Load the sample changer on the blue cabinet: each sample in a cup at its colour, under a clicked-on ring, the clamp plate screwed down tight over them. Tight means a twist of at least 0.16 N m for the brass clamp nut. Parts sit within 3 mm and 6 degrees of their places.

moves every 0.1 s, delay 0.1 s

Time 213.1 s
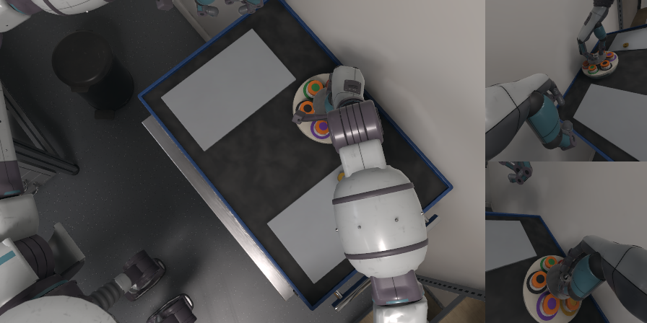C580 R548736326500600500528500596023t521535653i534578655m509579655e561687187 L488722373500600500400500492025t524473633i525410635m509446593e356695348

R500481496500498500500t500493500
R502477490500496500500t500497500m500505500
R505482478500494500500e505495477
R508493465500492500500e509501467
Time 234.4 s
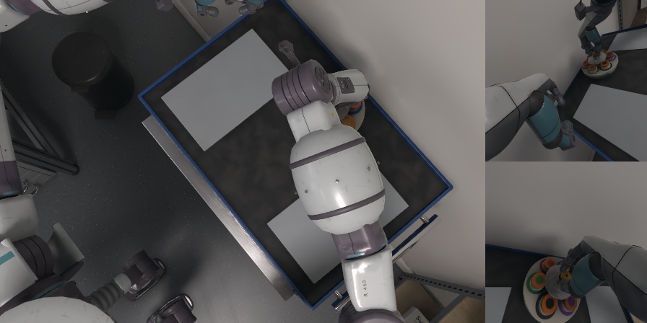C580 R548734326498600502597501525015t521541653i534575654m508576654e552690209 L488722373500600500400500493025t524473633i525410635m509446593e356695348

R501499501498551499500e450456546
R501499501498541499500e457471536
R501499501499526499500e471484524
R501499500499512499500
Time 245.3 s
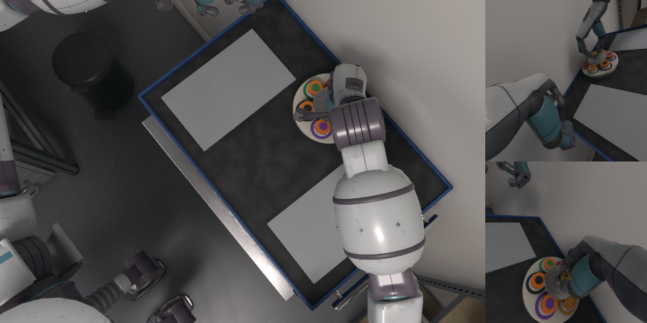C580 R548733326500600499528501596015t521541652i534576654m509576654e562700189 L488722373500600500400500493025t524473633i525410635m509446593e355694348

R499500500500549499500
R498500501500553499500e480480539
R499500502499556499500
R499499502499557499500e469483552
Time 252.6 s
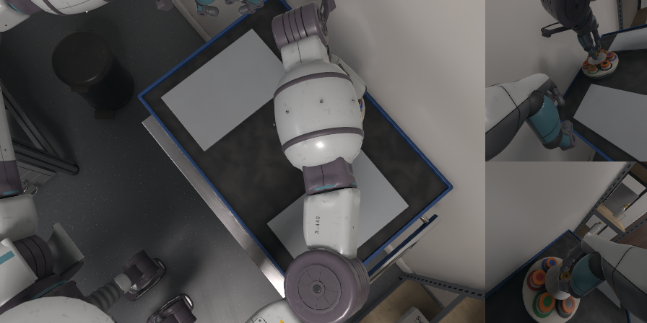C580 R548734327500600499579499439015t522540653i534576655m509576654e530674230 L488722373500600500400500493025t524473633i525410635m509446593e356695348

R499499499500496500500m500501500e498489496
R499500499500494500500t500499500e499489495
R499500500500485500500i500500499m501501500
R499500499500473500500t500499500i500501500m500502500
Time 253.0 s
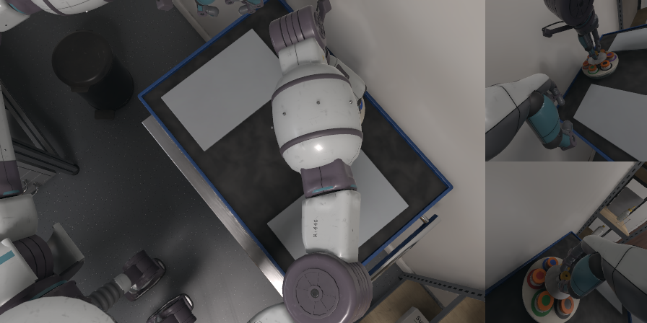C580 R548734327500600499584499445019t522538653i534578655m509577654e530670228 L488722373500600500400500493025t524473633i525410635m509446593e356695348

R500500498500460501500t500495500i500505500m500506500
R500500498500449501500t499495500i499505500m500506500
R500500498500444501500e537499445
R500500498501443501500i500501500m500501500
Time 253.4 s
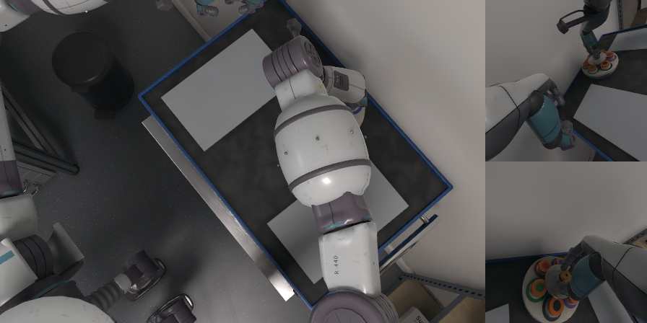C580 R547734326500600498600499493027t522535653i534582655m509582654e539667215 L488722373500600500400500493025t524473633i525410635m509446593e356695348

R501499498501444502500m500499500e535513447
R501500498501445502500i500499500
R502500499501450502500e527525460
R502501500501455502500
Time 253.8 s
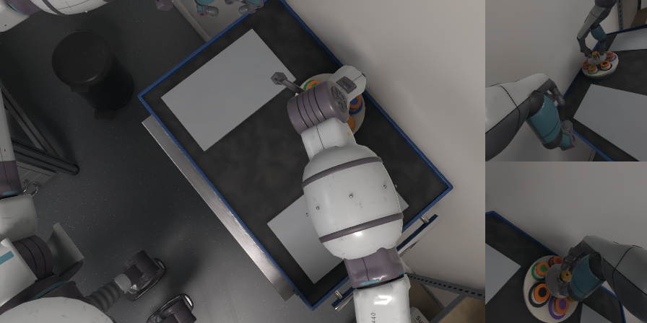C580 R547734326501600498568501574029t522533653i534583655m509583654e552671195 L488722373500600500400500493025t524473633i525410635m509446593e356695348

R502500500501458502500e517528479
R502500500501459502500
R502500500501460502500
R502500501500460502500e509547506
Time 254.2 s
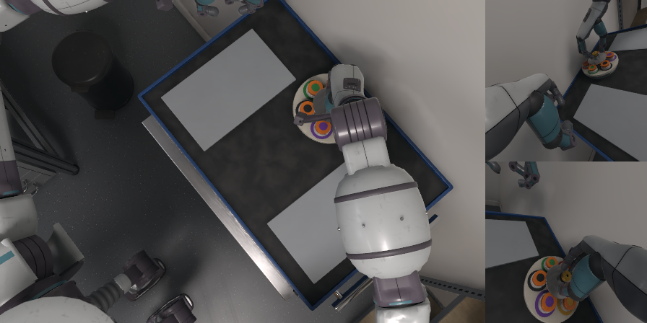C580 R548734325502600499514501599029t522533653i533582655m509583654e559682187 L488722373500600500400500493025t524473633i525410635m509446593e356695348

R502500502500459502500e505560518
R502501502500459502500e499564529
R502502501499462502500e492548533
R501502500499466501500
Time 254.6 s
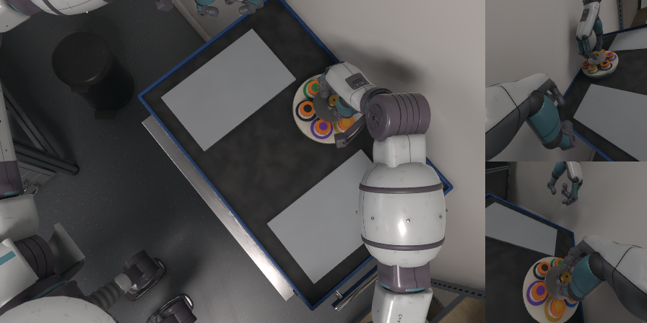C580 R548733326501600500457500590029t522533653i533582655m509582654e562704193 L488722373500600500400500492025t524473633i525410635m509446593e356695348

R500500500499477501500
R499501500499489500500
R500500500
hold
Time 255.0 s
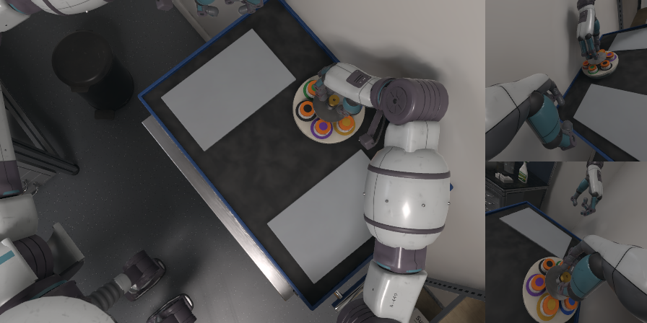C580 R548734326501600500434500575029t522533653i533582655m509582654e558711202 L488722373500600500400500493025t524473633i525410635m509446593e356695348

hold
hold
R500500500499502501500t500501500i500498500m500498500
R501500501499503501500t500505500i500495500m500495500
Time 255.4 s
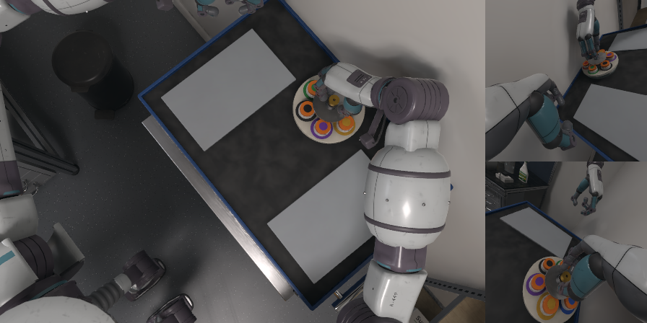C580 R549734326501600500434501575029t522533653i533582655m509582654e558710202 L488722373500600500400500493025t524473633i525410635m509446593e356695348

R502500501500504501500t500508500
R501500500500504500500t500504500i500495500m500495500
R500500499500506500500t500504500i500495500m500495500
R500500499500510500500t500501500i500499500m500499500
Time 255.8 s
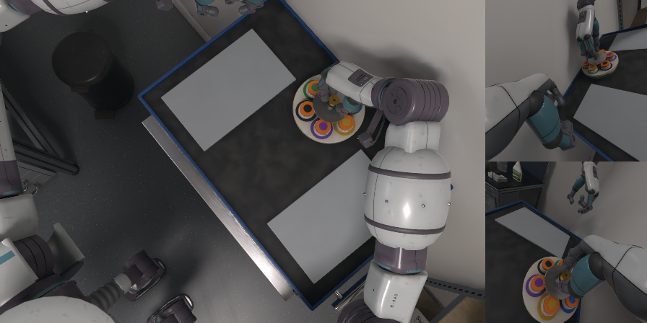C580 R549734326500600499439501579019t522539653i534578655m509577655e558710201 L488722373500600500400500493025t524473633i525410635m509446593e356695348

R500501499500518500500t501507498i499497498m500498498
R500501499500527500500t502512496i499495497m500496497
R499500499501534499500t502513496i499494498m500495498e509486475
R499499499501539499500i499493498m500494498
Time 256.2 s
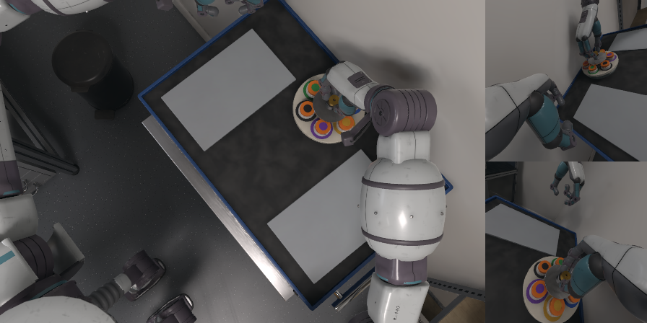C580 R549734326499600498465501594016t521541652i534577654m509577654e561709196 L488722373500600500400500493025t524473633i525410635m509446593e356695348

R498499499501541499500
R498500500501541500500
R498500500501541500500
R498500500500543499500
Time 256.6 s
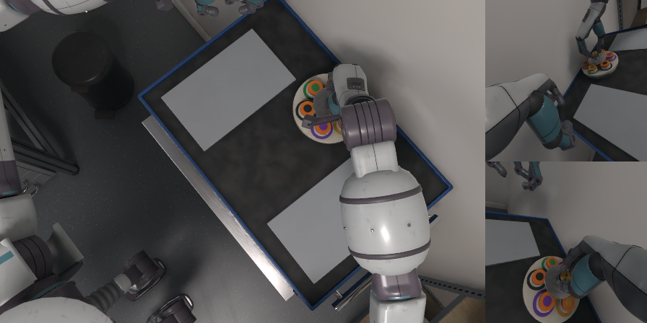C580 R549734326499600499522501598015t521541652i534577654m509576654e563702189 L488722373500600500400500493025t524473633i525410635m509446593e356695348

R498500501500546499500
R498500501500549499500
R499500502499552499500e480480538
R499500502499555498500
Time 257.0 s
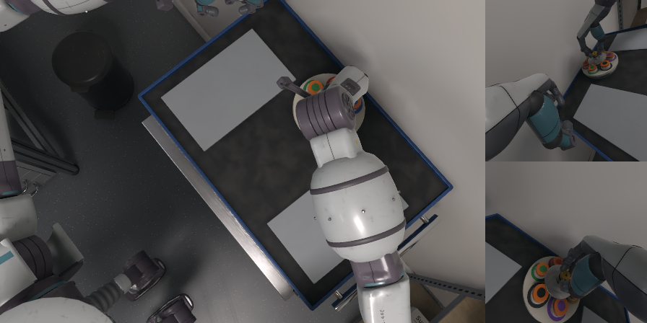C580 R548734326498600500578501563015t521541652i534577654m509576654e559695195 L488722373500600500400500493025t524473633i525410635m509446593e356695348

R499500502498556498500e469482551
R499500502498556499500e461468552
R500500502498556499500e452453550
R500499502498552498500e449455546
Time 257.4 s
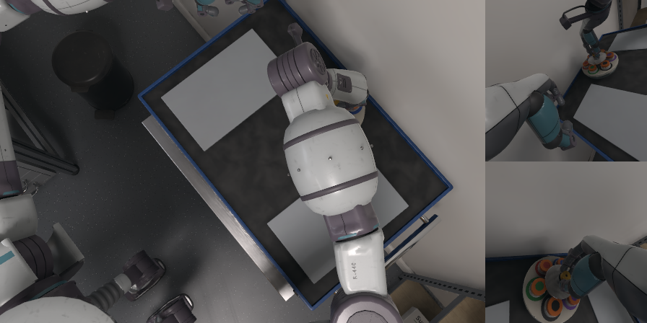C580 R548734326498600500599502489015t521540653i534576654m509575653e548686213 L488722373500600500400500493025t524473633i525410635m509446593e356695348

R501499502498542498500e455468537
R501499501499529499500e468482526
R501499500499515499500
Rt504512497
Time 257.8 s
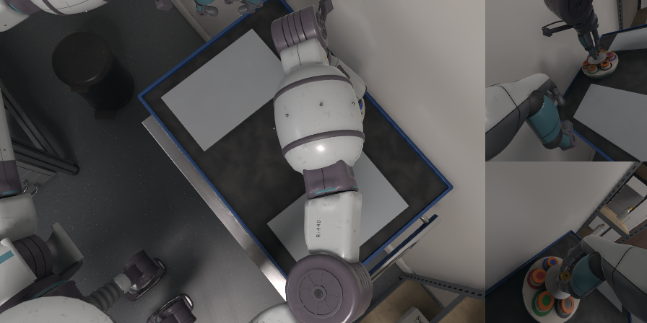C580 R548734327499600500580501440015t521540652i534576654m509576654e531673228 L488722373500600500400500493025t524473633i525410635m509446593e356695348

R501499500
hold
Rt502508498i499497499m500498499
R501499500500498500500t500501500i500499500m500499500
R501499500500497500500t499500500i500501500m500501500
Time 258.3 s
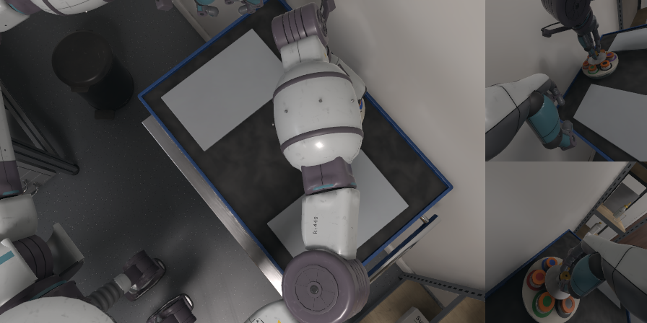C580 R548734327500600499579500439015t521540653i534576654m509576654e530673230 L488722373500600500400500493025t524473633i525410635m509446593e356695348

R501499500500496501500t500499500
R501500500500492501500i500501500m500501500
R500500500500482500500t500500499i500502500m500501500
R500500499500469500500t500497500i500504500m500504500e517487473
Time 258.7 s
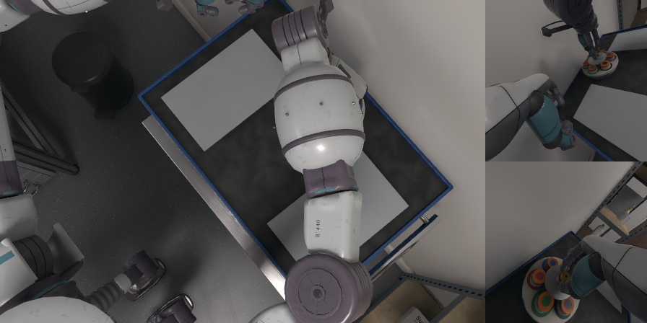C580 R548734327499600500583500444019t521538653i534577654m509577654e531672228 L488722373500600500400500493025t524473633i525410635m509446593e356695348

R500500498500456500500t500497500i500503500
R500499497500447501500e532490450
R500500497501443501500
R500500498501443501500t501499500i500501500m500501500e536507444
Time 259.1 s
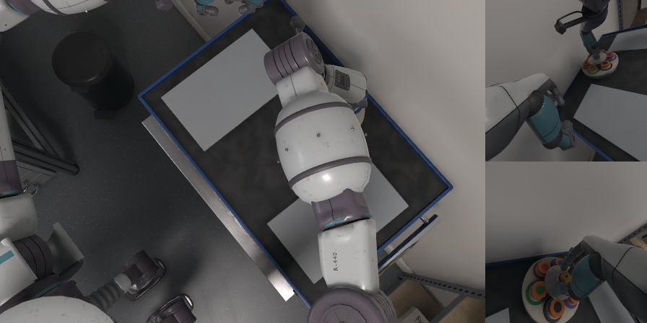C580 R548734326500600498600500498025t521535653i534581654m509581654e540667214 L488722373500600500400500493025t524473633i525410635m509446593e356695348

R500501498501444502500e533514448
R501500499501447502500
R502500499502452502500t500499500i500501500e526526463
R502500499502456502500
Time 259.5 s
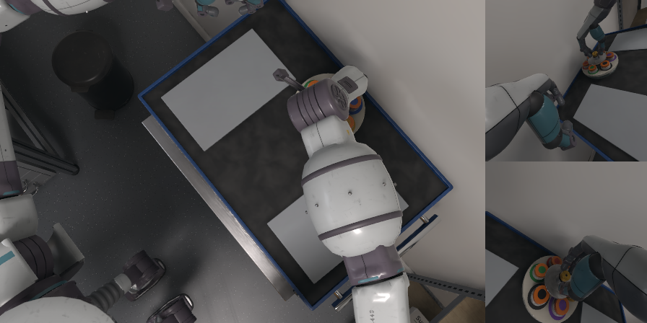C580 R548734326501600498571501570027t521534653i534581654m509582654e553672194 L488722373500600500400500493025t524473633i525410635m509446593e356695348

R501500500501458502500m500501500
R501501500501459502500e513532490
R502500501501460502500
R502499501500460502500e509551510
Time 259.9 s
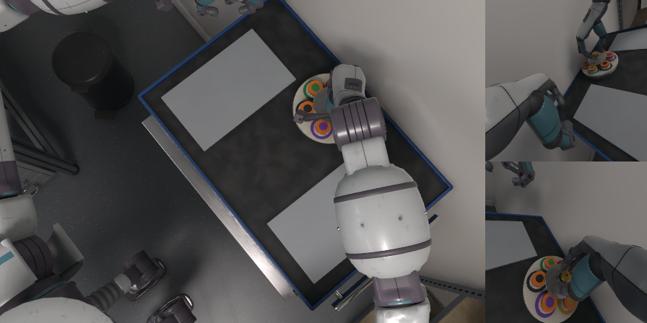C580 R548734325501600499518501598028t521534653i534582654m509583654e560684186 L488722373500600500400500493025t524473633i525410635m509446593e356695348

R501499502500459501500e504565522
R501502501500459501500e497565532
R502503501499463501500e490547535
R501500501499469502500
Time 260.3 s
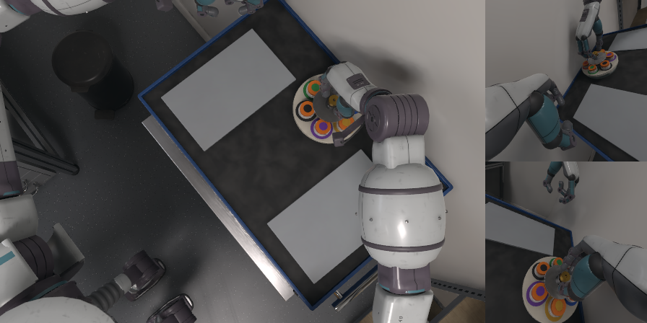C580 R549733326501600500468500595028t521534653i534582654m509583654e561706194 L488722372500600500400500492025t524473633i525410635m509446593e356696348

R499499500499481501500
R498501500499492501500
hold
R500500500
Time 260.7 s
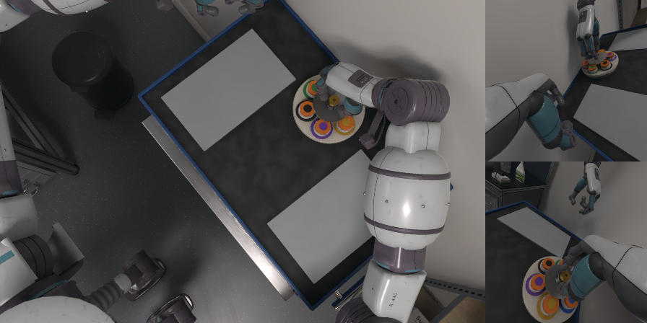C580 R549734326500600500436500577028t521534653i534582654m509583654e558712202 L488722373500600500400500493025t524473633i525410635m509446593e356695348

hold
R499500500500501499500t500504500i500497500m500496500
R497500500500502499500i500493500m500492500
R497499500500504499500i500491500m500496500
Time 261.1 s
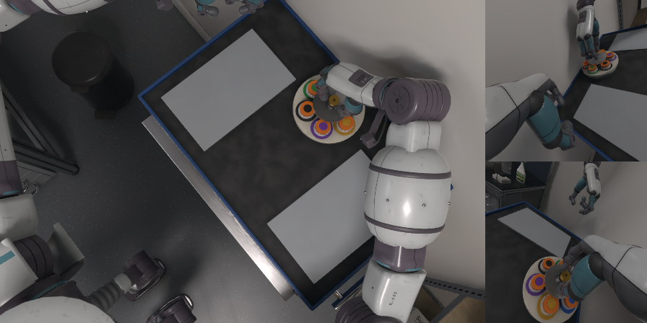C580 R549734326500600499436500577027t521534653i534582654m509582654e558712202 L488722373500600500400500493025t524473633i525410635m509446593e356695348

R499499500500505500500t500503500i500496500m500496500
R500500500501507500500t500499500m499500500
R500501499501509500500t500503499m500497499
R500500499500517500500t501509498i499497499m500496498
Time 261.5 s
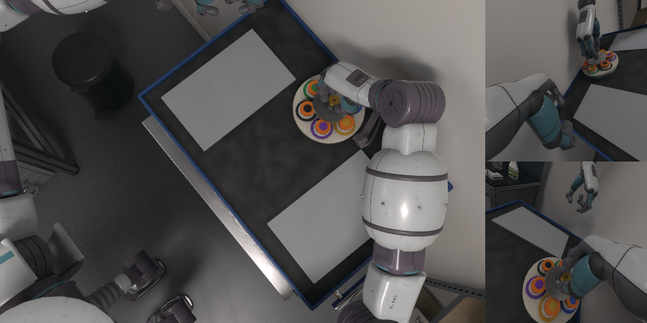C580 R548734326500600500442500581019t521537653i534575654m509577654e559712200 L488722373500600500400500493025t524473633i525410635m509446593e356695348

R500500499500525500500t501513496i499495498m500494497
R499500499501533500500t502511497
R499500499501539500500t501511497i499494499m499493498e508484476
R499500499501542500500e505484483
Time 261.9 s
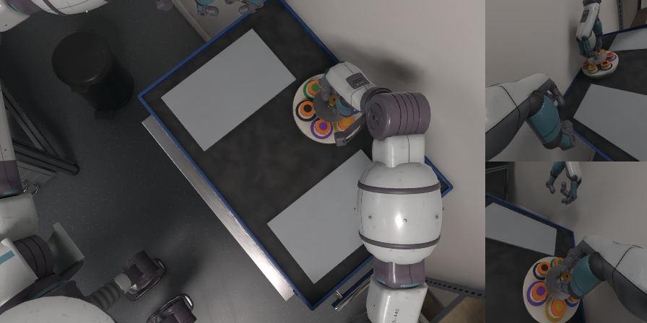C580 R548734326500600499472501596016t521540652i534575654m509577654e562710193 L488722373500600500400500493025t524473633i525410635m509446593e356695348

R498500499501544499500
R498500500501544499500i499494498
R498501500500546500500
R499500499500547500500
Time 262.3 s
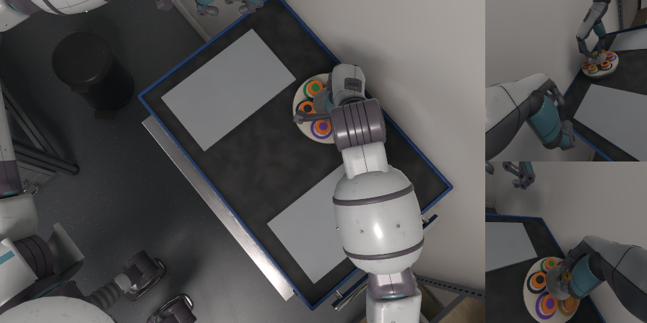C580 R548734326500600500532500595015t521540652i534575655m508577654e562703190 L488722373500600500400500493025t524473633i525410635m509446593e356695348

R498500500500550499500e485481531
R498500500499553499500
R498500500499555499500e474484548
R498500500499555499500e468473550
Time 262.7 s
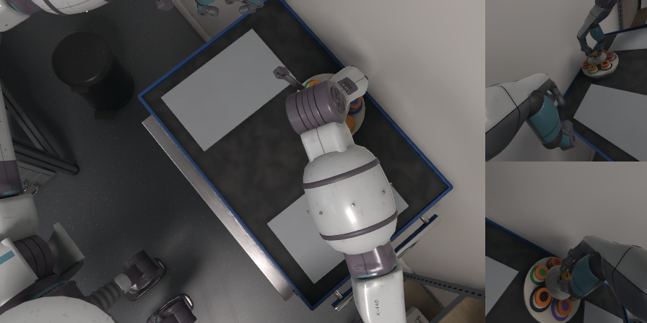C580 R548734326499600501586501551015t522541652i534576655m508577655e557697201 L488722373500600500400500493025t524473633i525410635m509446593e356695348

R498500500498555499500e460455548
R498500500498556499500e451446548
R498499500498550499500e451456545
R499499500498540499500e459472535
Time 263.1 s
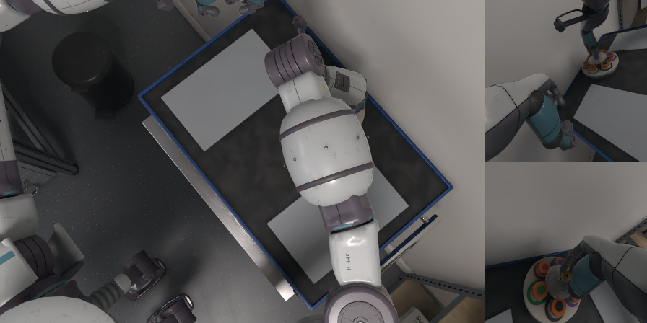C580 R548734327499600501597501475015t522541652i534576655m508576654e542682219 L488722373500600500400500493025t524473633i525410635m509446593e356695348

R499499500499526499500e472484522
hold
R498499499499503500500
hold
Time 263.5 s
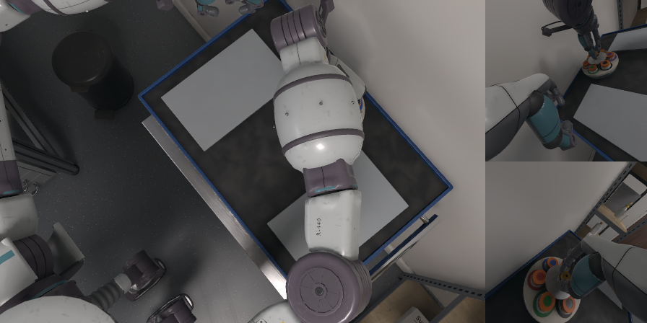C580 R548734327501600501579500439015t522541652i534576655m508576654e531674229 L488722373500600500400500493025t524473633i525410635m509446593e356695348

hold
R498499499500499500500t500505499i499496499m500496499e499495498
R498499498500497500500t500499500i500500501m500499500e498490497
R498499498500496501500i500501500m500501500e498489496
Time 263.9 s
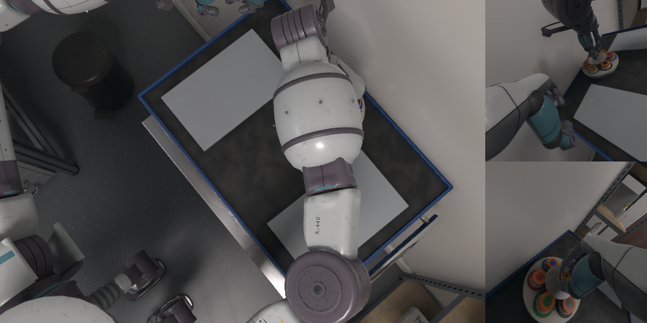C580 R548734327501600500579499439015t522540652i534576655m508576654e530673229 L488722373500600500400500493025t524473633i525410635m509446593e356695348

R498500498499494501500e499490495
R498500499499485500500t500499500i500501499m500502500
R499500499500473500500m500502500
R500500498500460501500t500497500i499502499m500504500
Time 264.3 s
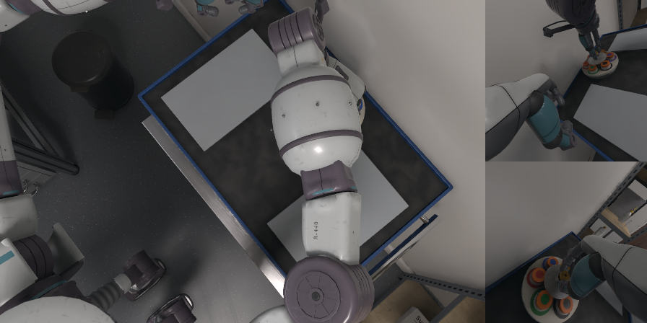C580 R547734326501600499586499449019t523539652i535579655m508577655e531669226 L488722373500600500400500493025t524473633i525410635m509446593e356695348

R500500498500450501500t500498500
R500500498500444501500i499502500
R500500498501443501500i500501500e536505445
R500500499501444501500
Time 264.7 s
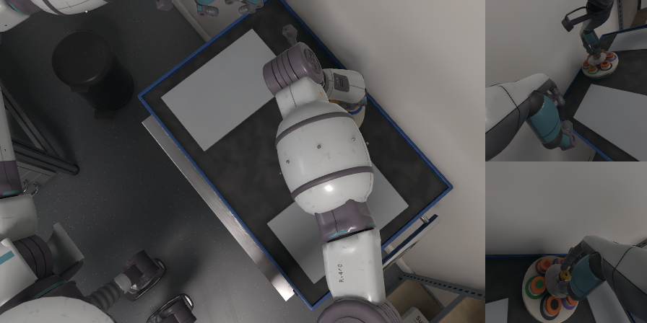C580 R547734326501600498599500512024t522536652i534582654m508581655e543667210 L488722373500600500400500493025t524473633i525410635m509446593e356695348

R500499499501446501500e531519452
R502500499501450501500i500499500
R502500499501455502500e522526469
R502500499501458502500
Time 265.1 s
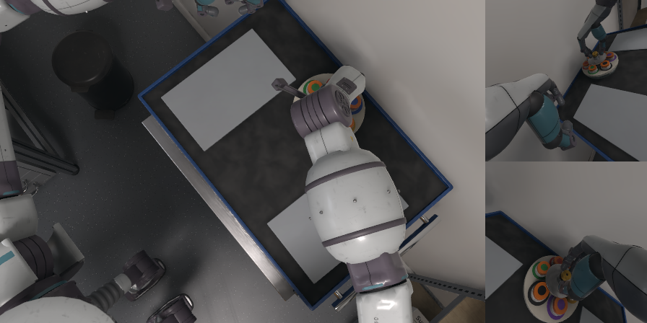C580 R547734325502600498563500578025t522536652i534582654m508582655e555674192 L488722373500600500400500493025t524473633i525410635m509446593e356695348

R501499500501460502500
R501500501501461502500e511531494
R501500501500460501500e508537505
R502500501500459501500m500499499e506554515 Le500500500
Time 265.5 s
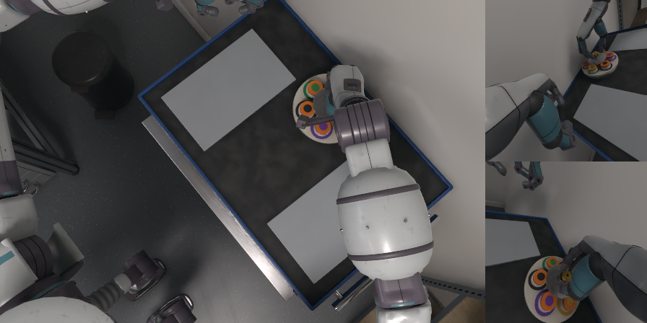C580 R548734325501600499510501599025t522536652i534581654m508582655e560685186 L488722373500600500400500493025t524473633i525410635m509446593e356695348

R502501501500459501500e502566527
R502502502500462502500e494557534 Le499499499
R501502501499467501500t500499500i500501500m500501500
R500499501499477501500t499498500
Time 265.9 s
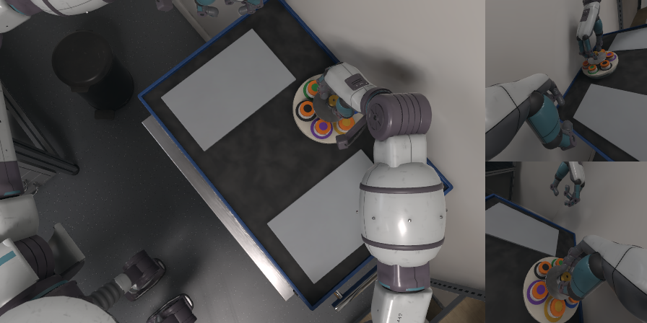C580 R548734325501600500455500589024t522536652i534581654m508581654e561707195 L488722373500600500400500492025t524473633i525410635m509446593e356696348

R499501499499489501500t499498501
hold
R501500500
Rm501501500
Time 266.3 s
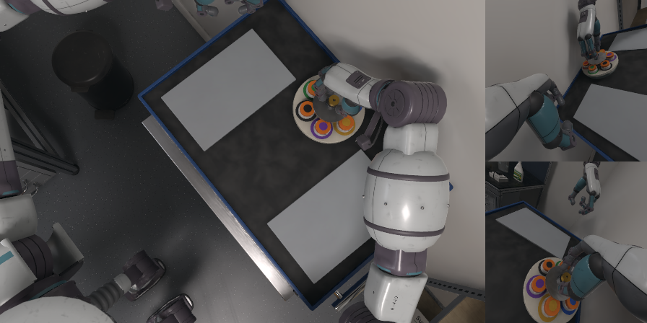C580 R548734326500600500437500578027t522534653i534582654m508582654e559710200 L488722373500600500400500493025t524473633i525410635m509446593e356695348

Rt500504500i500497500m501497501
R500501501499502499500t500506500i500495500m501495501
R501501501499503499500
R501500500500504500500t500505500i500495500m500494500
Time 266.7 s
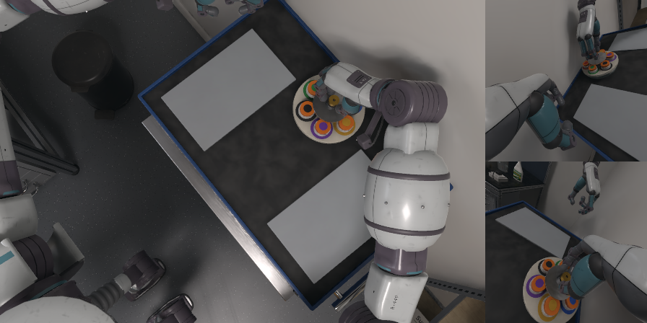C580 R548734326500600500438500578024t522536653i534581654m509581655e559710201 L488722373500600500400500493025t524473633i525410635m509446593e356695348

R500500500500506500500t500501499i500498500m500498499
R500500500500508500500t500506498i499498499m499496498
R500500500500515500500t501511497i499497499m499494497
R499500499501523500500t501515496i499495498m499493497
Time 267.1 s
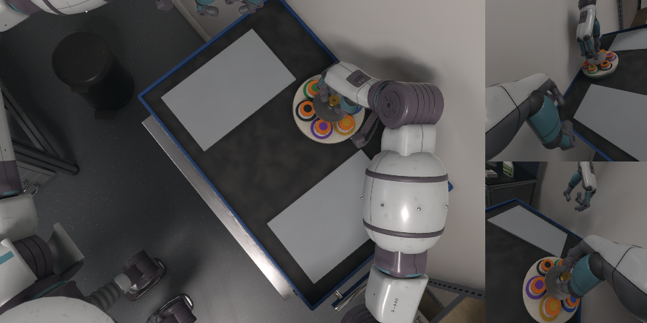C580 R549734326500600499445501583018t522538653i534576654m509577655e559710199 L488722373500600500400500493025t524473633i525410635m509446593e356695348

R499500499501531500500t501510497i499497499m500496498
R499500499501537500500t501510497i499496499
R499500499501541499500t501512497i499495499m500494498e504476483
R498500500501542499500e501481491 Le500501500
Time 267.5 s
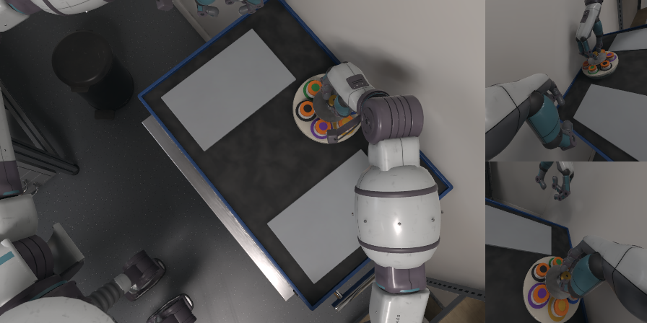C580 R549734326500600499476501597016t521541653i534576654m509577654e562706191 L488722373500600500400500493025t524473633i525410635m509446593e356695348

R498500500501542499500i499494498
R499501500500543500500m500492497
R499500500500545499500
R499500500500548499500e486478527
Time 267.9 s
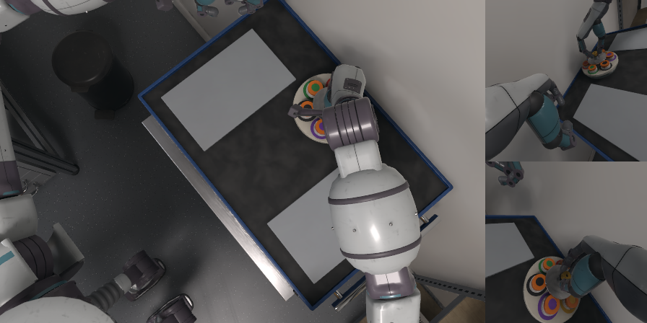C580 R548734326499600499543501590015t521542653i534576654m509578655e562699190 L488722373500600500400500493025t524473633i525410635m509446593e356695348

R499500501500551499500
R499500501499554499500e475482546
R499501501499555499500e471484549
R498501501498556498500e463474552
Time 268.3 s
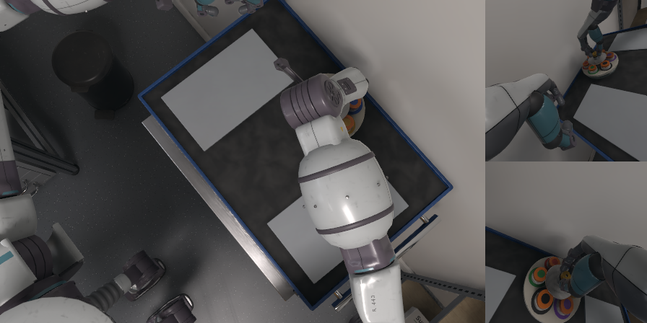C580 R548734326499600501592501540015t521541653i534576654m509577655e555692203 L488722373500600500400500493025t524473633i525410635m509446593e356695348

R499501500498556499500e455458550
R499500500498553499500e450454546
R499499500498543499500e455465538
R499499500498531499500e465480529
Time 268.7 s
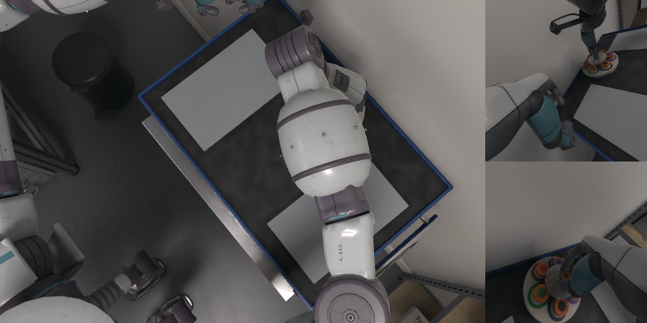C580 R548734327499600501593501464015t522541653i534576654m509577654e539678222 L488722373500600500400500493025t524473633i525410635m509446593e356695348

R499499499499517499500
hold
Rt504512496m499493497
hold
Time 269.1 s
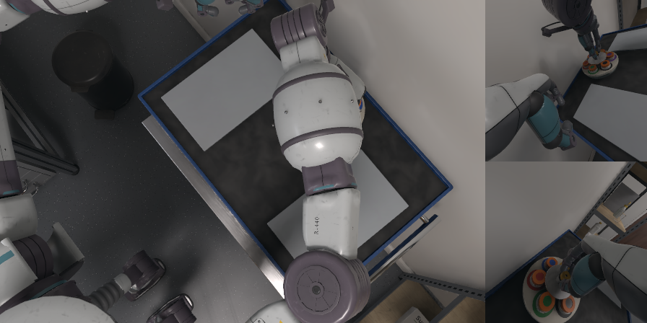C580 R548734327501600500579499439015t520541653i534576654m509577654e530673229 L488722373500600500400500493025t524473633i525410635m509446593e356695348

Rt503508498i499496499m500496499
R500500499500499500500t500502500i500499500m500499500
R500500499500497500500t499500500i500501500m501501500
R500500499500496501500t499500500m500501500
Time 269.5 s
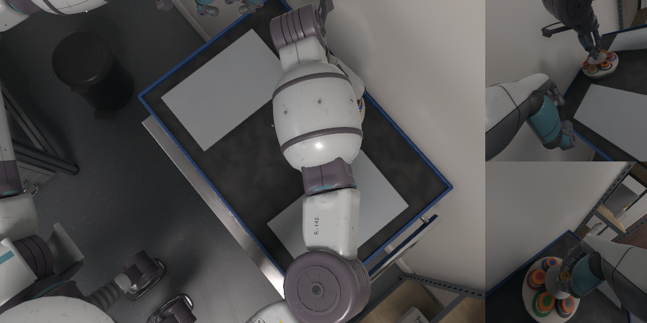C580 R548734326501600500580499440016t520540653i534577654m509577655e530673229 L488722373500600500400500493025t524473633i525410635m509446593e356695348

R499500499499493501500t500499500i500501500m500502500
R500500499499484500500i500501500e507491487
R500500499500473500500t500497500i500503500m500504500
R500500498500460501500t500495500i499505500m500504500e524487462
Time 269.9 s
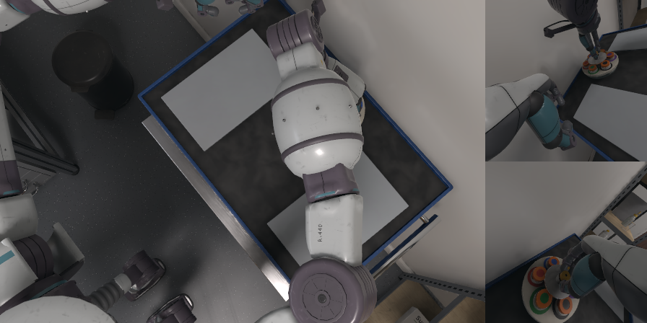C580 R547734326500600499587499450019t520539653i535579655m509578655e532671226 L488722373500600500400500493025t524473633i525410635m509446593e356695348

R500500498500450501500t501495500
R501499498501445501500t501497500e534495447
R501500498501444501500i500499500
R501500498501444501500e534512447
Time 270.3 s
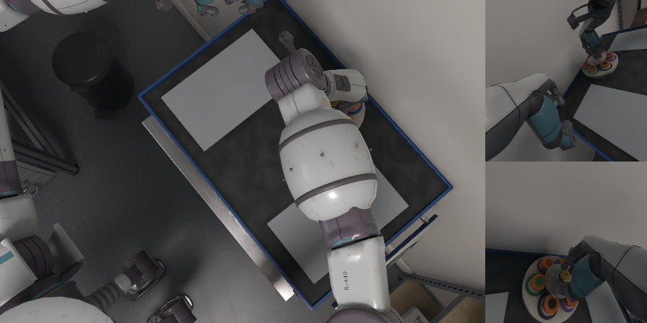C580 R548734326501600498597500523029t521534653i534584655m509582655e543668210 L488722373500600500400500493025t524473633i525410635m509446593e356695348

R501501499501445502500
R501500499501450502500e527524459
R502500499501455502500
R501500500501458502500
